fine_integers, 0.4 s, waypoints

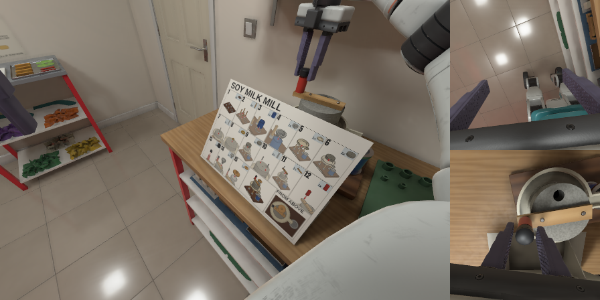R 506 -538 288, 0 0 -100, -100 -2 0, 39. L 416 146 373, 0 0 -100, 0 -100 0, 128. Base. Head -30 43. Camera 142 -42 493, 63 -37 -68, -50 -87 0
50561,-53836,28817,-22382,22017,43,3917,41581,14599,37258,-31406,-5,-16,12800,0,0,0,-5251,7516

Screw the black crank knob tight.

50555,-53822,28840,-29403,10972,41,3917,41574,14607,37252,-31406,-4,-17,12800,0,-1,-2,-5246,7517
